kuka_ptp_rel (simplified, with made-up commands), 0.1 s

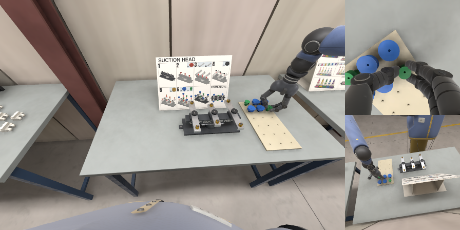R joints 121 54 -132 101 -71 13 -113, 745 -476 40, -1 -1 -100, -41 -91 1, 9, tips 0 -15 175, 15 15 177, -15 17 177. Torso joints 613. Base. Camera 133 5 576, 65 11 -76, 16 -99 -1

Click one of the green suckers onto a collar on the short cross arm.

PTP_REL {A1 0.06, A2 -0.03, A3 0.04, A4 -0.01, A5 -0.07, A6 0.06, A7 0.01}
GRIP(0.0)
